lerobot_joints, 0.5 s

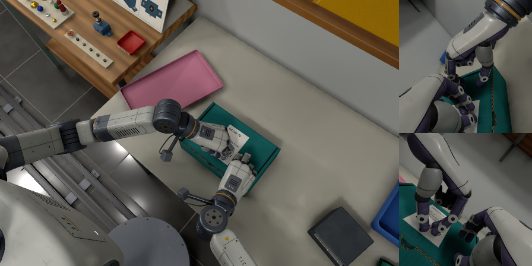R joints 22 59 -68 129 -30 -62 90, 473 -195 902, 53 3 -85, 84 6 53, 25, tips 15 27 124, 24 67 125, 6 68 125, -10 40 66, -21 39 60. L joints 32 10 -51 96 47 -58 -18, 478 -128 896, 8 -24 -97, -31 91 -26, 3, tips 18 -37 125, 24 -55 125, 6 -55 125, -10 -40 66, -22 -39 60. Torso joints 752. Base. Camera 224 -277 1760, 29 26 -92, 56 -83 -6
{"right_j1.pos": 22.2, "right_j2.pos": 58.9, "right_j3.pos": -68.0, "right_j4.pos": 128.7, "right_j5.pos": -30.4, "right_j6.pos": -62.0, "right_j7.pos": 89.6, "right_grip.pos": 26, "right_thumb_x.pos": 14.8, "right_thumb_y.pos": 27.4, "right_thumb_z.pos": 124.2, "right_index_x.pos": 23.8, "right_index_y.pos": 66.9, "right_index_z.pos": 125.1, "right_middle_x.pos": 6.4, "right_middle_y.pos": 67.5, "right_middle_z.pos": 125.3, "right_ring_x.pos": -9.8, "right_ring_y.pos": 40.0, "right_ring_z.pos": 65.8, "right_little_x.pos": -21.4, "right_little_y.pos": 38.7, "right_little_z.pos": 59.5, "left_j1.pos": 32.1, "left_j2.pos": 9.8, "left_j3.pos": -51.0, "left_j4.pos": 96.4, "left_j5.pos": 46.8, "left_j6.pos": -58.5, "left_j7.pos": -17.8, "left_grip.pos": 3, "left_thumb_x.pos": 18.3, "left_thumb_y.pos": -37.0, "left_thumb_z.pos": 125.0, "left_index_x.pos": 23.6, "left_index_y.pos": -55.1, "left_index_z.pos": 125.3, "left_middle_x.pos": 6.3, "left_middle_y.pos": -55.2, "left_middle_z.pos": 125.2, "left_ring_x.pos": -9.5, "left_ring_y.pos": -40.2, "left_ring_z.pos": 66.2, "left_little_x.pos": -21.6, "left_little_y.pos": -38.8, "left_little_z.pos": 60.0, "t1.pos": 751.9, "forward.pos": 0.0, "left.pos": 0.0, "turn_left.pos": 0.0}

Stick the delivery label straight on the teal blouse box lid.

{"right_j1.pos": 22.1, "right_j2.pos": 58.5, "right_j3.pos": -68.1, "right_j4.pos": 128.0, "right_j5.pos": -30.6, "right_j6.pos": -61.6, "right_j7.pos": 89.9, "right_grip.pos": 32, "right_thumb_x.pos": 16.9, "right_thumb_y.pos": 21.6, "right_thumb_z.pos": 125.1, "right_index_x.pos": 23.7, "right_index_y.pos": 66.9, "right_index_z.pos": 125.1, "right_middle_x.pos": 6.3, "right_middle_y.pos": 67.6, "right_middle_z.pos": 125.3, "right_ring_x.pos": -9.9, "right_ring_y.pos": 39.9, "right_ring_z.pos": 65.7, "right_little_x.pos": -20.7, "right_little_y.pos": 38.9, "right_little_z.pos": 58.9, "left_j1.pos": 37.6, "left_j2.pos": 6.6, "left_j3.pos": -49.8, "left_j4.pos": 84.5, "left_j5.pos": 52.6, "left_j6.pos": -56.2, "left_j7.pos": -24.6, "left_grip.pos": 3, "left_thumb_x.pos": 14.4, "left_thumb_y.pos": -37.6, "left_thumb_z.pos": 124.6, "left_index_x.pos": 23.7, "left_index_y.pos": -54.8, "left_index_z.pos": 125.4, "left_middle_x.pos": 6.3, "left_middle_y.pos": -54.7, "left_middle_z.pos": 125.4, "left_ring_x.pos": -9.5, "left_ring_y.pos": -40.1, "left_ring_z.pos": 66.1, "left_little_x.pos": -21.3, "left_little_y.pos": -38.8, "left_little_z.pos": 60.3, "t1.pos": 751.6, "forward.pos": 0.0, "left.pos": 0.0, "turn_left.pos": 0.0}
